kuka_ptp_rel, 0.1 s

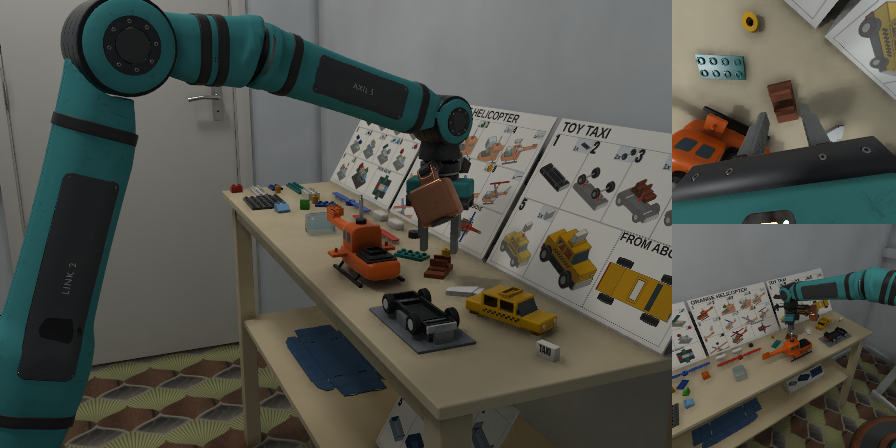R joints -11 13 95 0 71 146, 769 131 853, 0 0 -100, 70 -71 1, 44. Camera 162 -875 1202, 36 90 -26, 92 -38 -2

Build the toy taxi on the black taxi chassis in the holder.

PTP_REL {A1 0.00, A2 0.19, A3 0.58, A4 0.00, A5 -0.77, A6 0.00}
